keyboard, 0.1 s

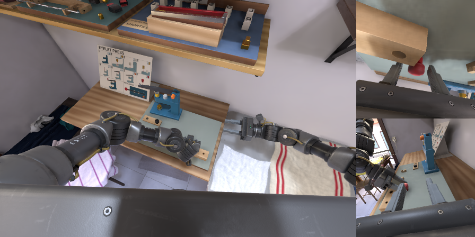R 248 632 367, -94 17 29, 30 0 95, 45. L 71 751 340, 16 78 60, -97 0 26, 54. Base. Head 2 57. Camera 1600, 0 84 54, 100 0 0

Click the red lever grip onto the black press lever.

L> x40
